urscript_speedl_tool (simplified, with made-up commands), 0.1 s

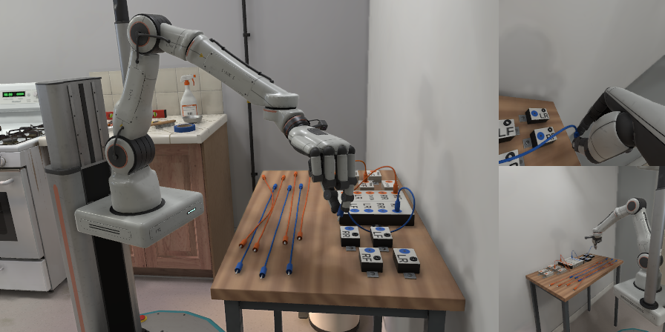R 179 347 865, 9 93 -37, 51 -36 -78, 0, tips 20 54 177, 23 80 179, 10 64 89, -14 61 80, -31 60 72. Base. Camera 1347, -2 28 96, 100 6 0

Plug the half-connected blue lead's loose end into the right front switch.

speedl(in_tool([0.060, 0.044, 0.000, 0.15, 0.40, 0.55]), a=5)
rq_move(255)
set_thumb([0.000, 0.000, 0.000])
set_index([0.000, 0.000, 0.000])
set_middle([0.000, 0.000, 0.000])
set_ring([0.000, 0.000, 0.000])
set_little([0.000, 0.000, 0.000])
set_base([0.000, 0.000, 0.00])
